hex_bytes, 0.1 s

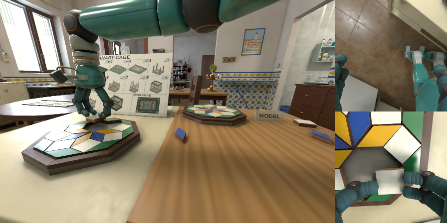R -218 116 346, -1 100 0, -92 -1 40, 32, tips 0 -26 130, 12 23 131, -12 23 131. L -401 -112 -21, 1 100 0, 95 0 32, 126, tips 0 75 145, 12 -74 147, -12 -74 147. Base. Head -19 16. Camera 156, 0 27 96, 100 0 0

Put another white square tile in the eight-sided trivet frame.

80B7FB81A800800800DE2800800800800800800800800800800800800800800800000800800800800800800800800800800800800800800
